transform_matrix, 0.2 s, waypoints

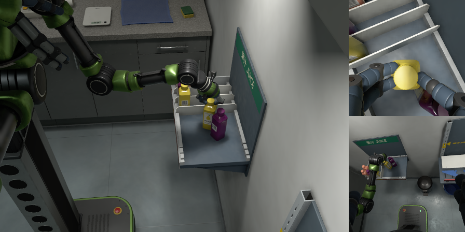R 218 -250 1704, 63 20 -75, 11 -98 -17, 126, tips 0 -75 146, 12 74 147, -12 74 147. L 642 162 1080, 21 36 -91, 86 -51 0, 23, tips 0 20 144, 12 -20 146, -12 -20 146. Base. Camera 400 -858 2090, 6 68 -73, 100 -9 0
right matrix: 0.767 0.113 0.631 0.218 -0.023 -0.979 0.204 -0.250 0.641 -0.171 -0.748 1.704; gripper: 0.126; thumb: 0.000 -0.075 0.146; index: 0.012 0.074 0.147; middle: -0.012 0.074 0.147
left matrix: 0.462 0.861 0.214 0.642 0.780 -0.509 0.364 0.162 0.422 -0.001 -0.906 1.080; gripper: 0.023; thumb: 0.000 0.020 0.144; index: 0.012 -0.020 0.146; middle: -0.012 -0.020 0.146
base: 0.000 0.000 0.000

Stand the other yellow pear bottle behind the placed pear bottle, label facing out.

right matrix: 0.767 0.114 0.632 0.218 -0.022 -0.979 0.204 -0.250 0.641 -0.170 -0.748 1.704
left matrix: 0.476 0.852 0.219 0.641 0.771 -0.524 0.361 0.162 0.423 -0.003 -0.906 1.094; gripper: 0.009; thumb: 0.000 0.004 0.138; index: 0.012 -0.006 0.142; middle: -0.012 -0.006 0.141
